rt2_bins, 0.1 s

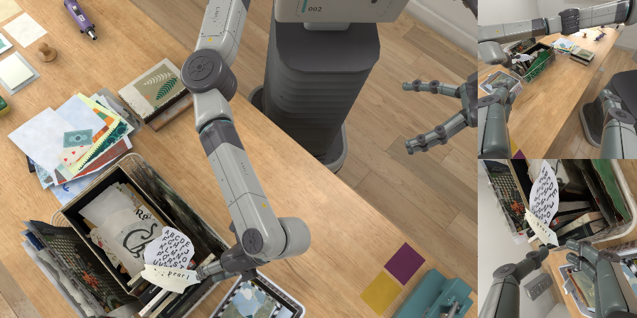R 777 -341 952, 20 -67 -72, -21 69 -70, 26, tips 0 -22 145, 12 21 146, -12 21 146. L 500 68 1191, -8 -84 -54, -98 16 -10, 126, tips 0 75 145, 12 -74 147, -12 -74 147. Camera 885 -278 1847, -40 0 -92, 0 100 0

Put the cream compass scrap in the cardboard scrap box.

0 128 123 123 128 128 128 202 128 128 128 128 128 128 128 128 128 128 128 128 128 128 128 0 128 128 128 128 128 128 128 128 128
